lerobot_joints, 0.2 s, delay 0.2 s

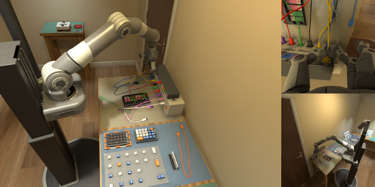R joints -9 56 24 69 -45 68 -64, 707 257 951, 5 -3 -100, 12 99 -2, 0, tips 0 -12 161, 30 95 176, 0 8 162, -30 95 176. Torso joints 825. Base. Camera 149 -727 1716, 33 66 -68, 92 -39 7
{"j1.pos": -9.1, "j2.pos": 56.1, "j3.pos": 24.0, "j4.pos": 69.3, "j5.pos": -45.3, "j6.pos": 67.8, "j7.pos": -64.1, "grip.pos": 0, "thumb_x.pos": 0.0, "thumb_y.pos": -11.7, "thumb_z.pos": 160.6, "index_x.pos": 30.3, "index_y.pos": 95.0, "index_z.pos": 176.2, "middle_x.pos": 0.0, "middle_y.pos": 7.7, "middle_z.pos": 162.4, "ring_x.pos": -30.3, "ring_y.pos": 94.8, "ring_z.pos": 175.9, "t1.pos": 825.1, "forward.pos": 0.0, "left.pos": 0.0, "turn_left.pos": 0.0}

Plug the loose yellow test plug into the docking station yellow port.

{"j1.pos": -9.2, "j2.pos": 53.9, "j3.pos": 24.2, "j4.pos": 71.0, "j5.pos": -45.1, "j6.pos": 68.2, "j7.pos": -63.6, "grip.pos": 7, "thumb_x.pos": 0.0, "thumb_y.pos": -18.2, "thumb_z.pos": 158.0, "index_x.pos": 30.3, "index_y.pos": 123.1, "index_z.pos": 158.0, "middle_x.pos": 0.0, "middle_y.pos": 16.4, "middle_z.pos": 160.0, "ring_x.pos": -30.3, "ring_y.pos": 121.8, "ring_z.pos": 159.0, "t1.pos": 825.3, "forward.pos": 0.6, "left.pos": 0.0, "turn_left.pos": -0.1}
